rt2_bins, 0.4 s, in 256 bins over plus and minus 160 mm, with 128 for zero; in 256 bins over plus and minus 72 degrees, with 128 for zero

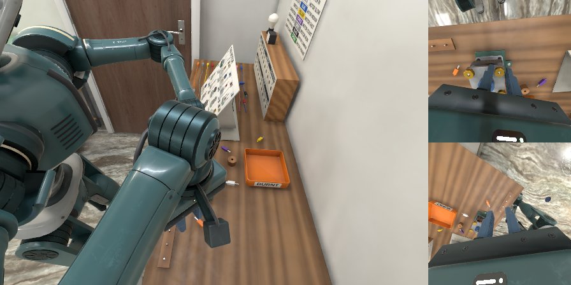R 362 -298 320, 0 0 -100, -89 -46 0, 26. L 411 -8 118, 0 -1 -100, 54 84 -1, 26. Base. Camera 344 -461 687, 20 66 -72, 97 -23 7

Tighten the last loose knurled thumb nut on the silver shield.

0 128 128 128 128 128 128 195 128 130 150 128 128 128 116 128 128 128
